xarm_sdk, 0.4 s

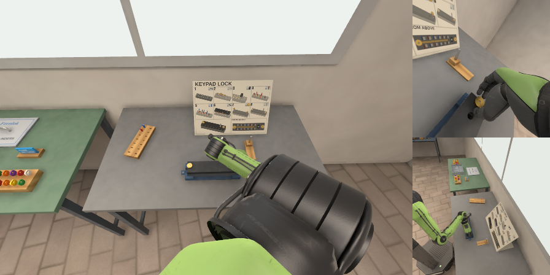R 287 -442 76, 1 -4 -100, -54 -84 3, 29, tips 14 25 124, 24 69 125, 6 68 125, -11 42 57. Base. Head -46 52. Camera 102 -54 787, 43 -45 -78, -72 -70 0
arm.set_servo_cartesian([287.2, -441.6, 76.3, 178.5, -1.9, -32.8])
arm.set_gripper_position(254)
arm.move_thumb(13.6, 24.8, 124.1)
arm.move_index(23.9, 68.9, 125.2)
arm.move_middle(6.3, 68.0, 124.9)
arm.move_ring(-10.7, 42.0, 57.4)
base.move(0.0, 0.0, 0.0)
head.move(-45.8, 51.6)

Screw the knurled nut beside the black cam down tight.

arm.set_servo_cartesian([287.4, -442.7, 78.5, 179.6, -0.6, -17.1])
arm.set_gripper_position(292)
arm.move_thumb(15.8, 22.3, 124.2)
arm.move_index(23.8, 70.1, 125.1)
arm.move_middle(6.2, 70.1, 125.2)
arm.move_ring(-10.2, 40.4, 64.9)
